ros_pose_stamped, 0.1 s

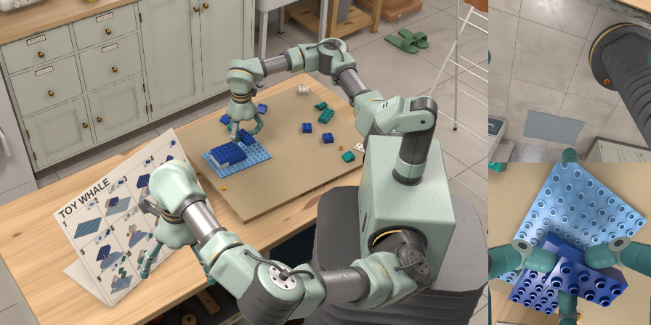R 447 -464 971, -2 2 -100, -67 74 3, 31, tips 0 -22 131, 22 10 132, -22 11 132. L 508 219 1199, 0 0 -100, 0 -100 0, 142, tips 0 82 147, 71 -41 147, -71 -41 147. Base. Camera 300 1015 2253, 7 -73 -68, -99 -10 1
right_pose: {position: {x: 0.4465, y: -0.4640, z: 0.9710}, orientation: {x: 0.357, y: -0.934, z: -0.015, w: 0.007}}
right_gripper: {position: 0.0310}
right_thumb: {thumb_x: 0.0000, thumb_y: -0.0216, thumb_z: 0.1308}
right_index: {index_x: 0.0220, index_y: 0.0103, index_z: 0.1322}
right_middle: {middle_x: -0.0223, middle_y: 0.0106, middle_z: 0.1325}
left_pose: {position: {x: 0.5081, y: 0.2192, z: 1.1986}, orientation: {x: -1.000, y: 0.000, z: 0.001, w: 0.001}}
left_gripper: {position: 0.1421}
left_thumb: {thumb_x: 0.0000, thumb_y: 0.0820, thumb_z: 0.1466}
left_index: {index_x: 0.0711, index_y: -0.0411, index_z: 0.1465}
left_middle: {middle_x: -0.0711, middle_y: -0.0410, middle_z: 0.1465}
base: {forward: 0.0000, left: 0.0000, turn_left: 0.000}

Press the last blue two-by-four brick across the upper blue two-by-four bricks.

right_pose: {position: {x: 0.4897, y: -0.4405, z: 0.9662}, orientation: {x: 0.324, y: -0.946, z: -0.016, w: 0.007}}
right_gripper: {position: 0.0163}
right_thumb: {thumb_x: 0.0000, thumb_y: -0.0204, thumb_z: 0.1304}
right_index: {index_x: 0.0121, index_y: 0.0082, index_z: 0.1272}
right_middle: {middle_x: -0.0123, middle_y: 0.0078, middle_z: 0.1281}
left_pose: {position: {x: 0.5076, y: 0.2192, z: 1.1989}, orientation: {x: -1.000, y: 0.000, z: 0.001, w: 0.000}}
